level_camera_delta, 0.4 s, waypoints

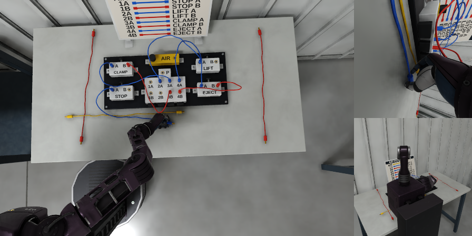R -57 1253 114, 70 70 -13, 18 0 98, 14, tips 12 21 104, 13 58 105, 5 36 62, -8 34 55, -18 33 50. Base. Camera 2113, -1 99 11, 100 1 0

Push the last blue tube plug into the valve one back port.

R499499499500500500493t500505500i500496500m500500500r500500500l500500500 B500500500
